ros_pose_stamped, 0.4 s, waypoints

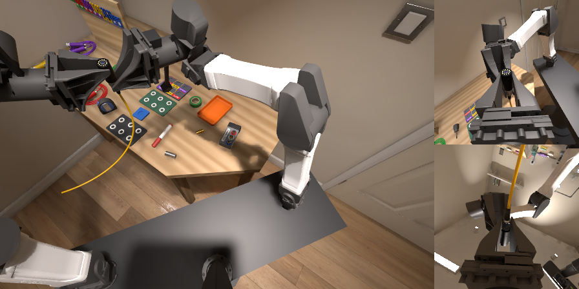R 387 79 406, -29 95 9, -94 -27 -22, 17. L 377 79 459, -1 -97 -25, -98 5 -18, 22. Camera 16 -23 689, 46 -17 -87, -35 -94 0
right_pose: {position: {x: 0.3868, y: 0.0789, z: 0.4060}, orientation: {x: -0.584, y: 0.340, z: 0.542, w: 0.500}}
right_gripper: {position: 0.0170}
left_pose: {position: {x: 0.3766, y: 0.0789, z: 0.4590}, orientation: {x: 0.503, y: -0.611, z: 0.468, w: 0.392}}
left_gripper: {position: 0.0219}

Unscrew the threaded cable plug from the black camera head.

right_pose: {position: {x: 0.3876, y: 0.0807, z: 0.4060}, orientation: {x: -0.426, y: 0.482, z: 0.421, w: 0.639}}
right_gripper: {position: 0.0125}
left_pose: {position: {x: 0.3773, y: 0.0806, z: 0.4590}, orientation: {x: 0.503, y: -0.610, z: 0.468, w: 0.394}}
left_gripper: {position: 0.0121}
